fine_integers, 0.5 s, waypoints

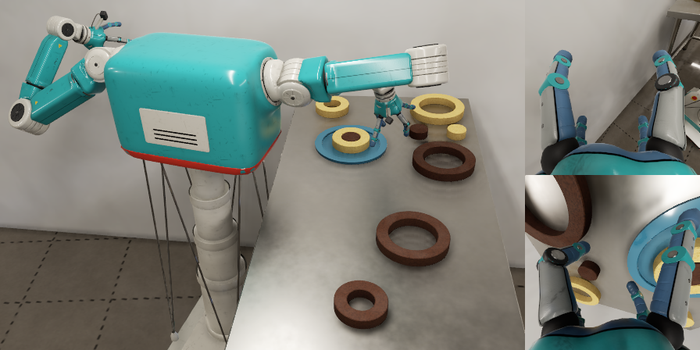R 331 -484 86, 24 -20 -95, 52 86 -5, 76, tips 0 -48 123, 94 0 110, 0 41 123, -94 0 110. L 293 449 290, 79 -29 -55, -14 -95 29, 126, tips 0 73 123, 73 0 123, 0 -73 123, -73 0 123. Base. Camera -1165 -704 962, 75 34 -57, 37 -93 -7
33128,-48360,8570,7513,27437,-1870,7577,0,-4771,12298,9430,0,11032,0,4146,12288,-9411,0,11049,29257,44903,28960,25090,14,12724,12610,0,7273,12311,7281,0,12307,0,-7278,12309,-7278,0,12309,0,0,0

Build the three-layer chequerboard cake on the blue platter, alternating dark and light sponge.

33014,-55680,8121,6689,30413,-4197,4675,0,-3002,12308,9630,0,10844,0,2825,12306,-9604,0,10866,29284,44988,28952,25093,17,12726,12610,0,7274,12311,7282,0,12307,0,-7282,12307,-7282,0,12307,25,2,-7
